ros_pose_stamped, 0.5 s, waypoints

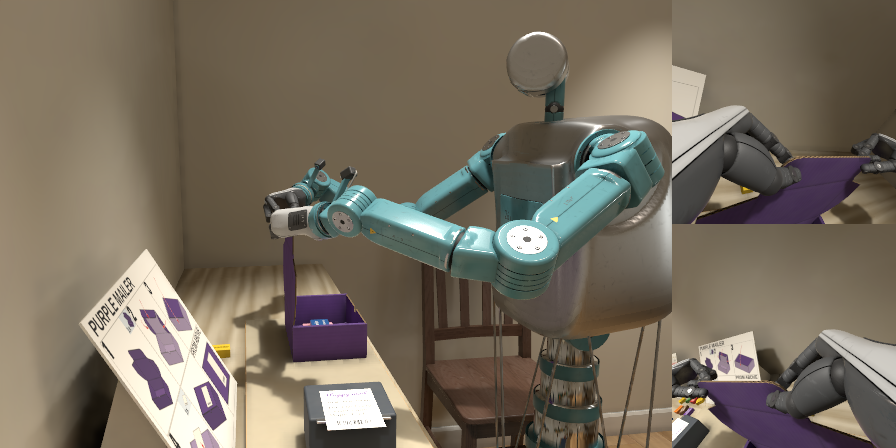R 627 -154 275, -7 92 -39, 100 7 0, 0, tips 15 36 125, 17 51 126, 6 44 74. L 627 17 274, -7 -92 -39, -100 8 0, 0, tips 16 -37 124, 18 -50 125, 7 -44 73. Base. Camera 716 1152 456, -15 -98 -15, -99 16 0
right_pose: {position: {x: 0.6274, y: -0.1536, z: 0.2753}, orientation: {x: -0.568, y: -0.610, z: -0.375, w: 0.405}}
right_gripper: {position: 0.0000}
right_thumb: {thumb_x: 0.0152, thumb_y: 0.0363, thumb_z: 0.1247}
right_index: {index_x: 0.0167, index_y: 0.0512, index_z: 0.1256}
right_middle: {middle_x: 0.0064, middle_y: 0.0437, middle_z: 0.0739}
left_pose: {position: {x: 0.6273, y: 0.0172, z: 0.2740}, orientation: {x: 0.567, y: -0.611, z: 0.375, w: 0.406}}
left_gripper: {position: 0.0000}
left_thumb: {thumb_x: 0.0156, thumb_y: -0.0373, thumb_z: 0.1241}
left_index: {index_x: 0.0183, index_y: -0.0503, index_z: 0.1252}
left_middle: {middle_x: 0.0066, middle_y: -0.0436, middle_z: 0.0728}
base: {forward: 0.0000, left: 0.0000, turn_left: 0.000}

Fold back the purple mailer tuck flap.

right_pose: {position: {x: 0.6234, y: -0.1529, z: 0.2753}, orientation: {x: -0.543, y: -0.635, z: -0.412, w: 0.364}}
right_thumb: {thumb_x: 0.0183, thumb_y: 0.0624, thumb_z: 0.1129}
right_index: {index_x: 0.0218, index_y: 0.0257, index_z: 0.1128}
right_middle: {middle_x: 0.0064, middle_y: 0.0437, middle_z: 0.0688}
left_pose: {position: {x: 0.6234, y: 0.0178, z: 0.2740}, orientation: {x: 0.543, y: -0.635, z: 0.410, w: 0.366}}
left_thumb: {thumb_x: 0.0183, thumb_y: -0.0612, thumb_z: 0.1132}
left_index: {index_x: 0.0219, index_y: -0.0259, index_z: 0.1121}
left_middle: {middle_x: 0.0066, middle_y: -0.0436, middle_z: 0.0669}
base: {forward: -0.0001, left: 0.0000, turn_left: 0.000}
